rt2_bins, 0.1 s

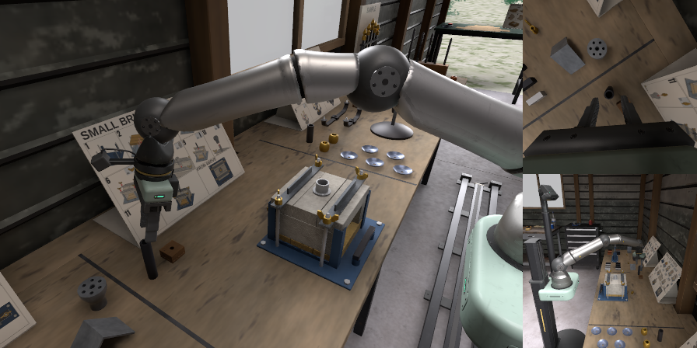R 700 356 129, 12 21 -97, 85 -52 0, 40. Base. Camera 252 665 556, 44 -73 -52, -86 -52 0

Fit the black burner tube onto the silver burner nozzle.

0 129 130 120 128 128 128 163 128 128 128
